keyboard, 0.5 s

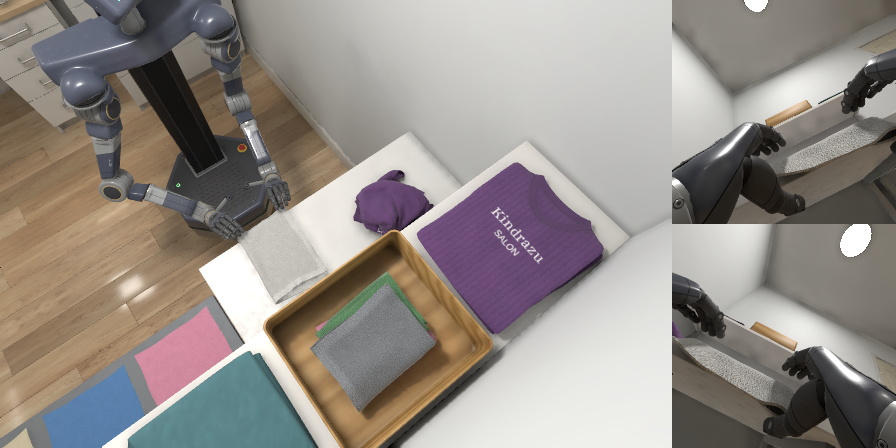R -321 1293 479, 77 8 -63, 5 -100 -6, 73, tips 15 4 125, 21 92 126, 4 92 126, -13 94 122, -27 94 107. L -199 1295 567, 35 9 -93, -5 100 7, 76, tips 15 -2 125, 21 -92 125, 4 -92 125, -13 -94 122, -27 -94 107. Base. Camera 1286, 0 93 37, 100 0 0

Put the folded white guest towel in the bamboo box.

R> d4 r2 s2 x5 thumb 0 3 -1 index 0 -3 0 middle 0 -5 0 ring 0 -5 0 little 0 -6 2 L> d2 r3 s4 x9 thumb 0 -4 0 index 0 5 1 middle 0 5 0 ring 0 7 0 little 0 6 1
